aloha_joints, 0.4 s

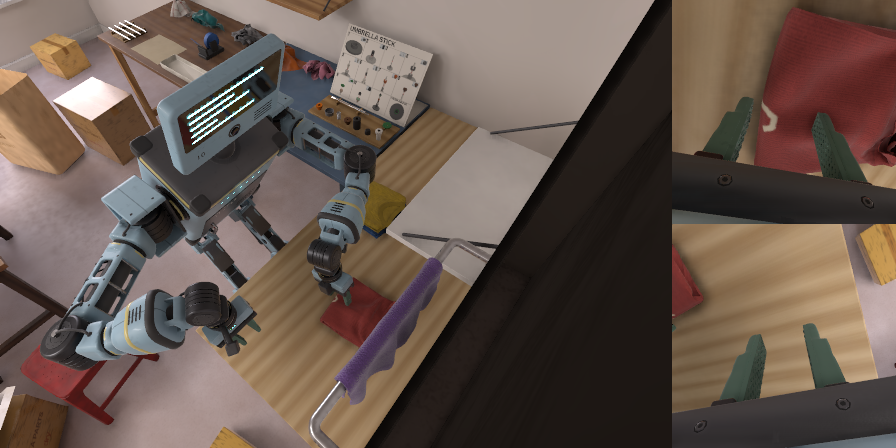R joints 121 67 -73 120 -84 90 -116, 466 -291 943, 17 17 -97, -17 -97 -20, 36. L joints 121 6 -94 83 -102 84 -11, 549 -32 825, 19 1 -98, 98 1 19, 55. Torso joints 331. Base. Camera 862 -385 1854, -38 44 -81, 79 61 -4
[2.103, 0.107, -1.634, 1.449, -1.782, 1.466, -0.197, 0.50, 2.106, 1.176, -1.270, 2.098, -1.473, 1.576, -2.020, 0.32, 0.331, 0.000, 0.000, 0.000]

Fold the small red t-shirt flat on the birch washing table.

[2.099, 0.107, -1.638, 1.449, -1.787, 1.462, -0.196, 0.50, 2.106, 1.176, -1.270, 2.098, -1.473, 1.576, -2.020, 0.32, 0.331, 0.000, 0.000, 0.000]
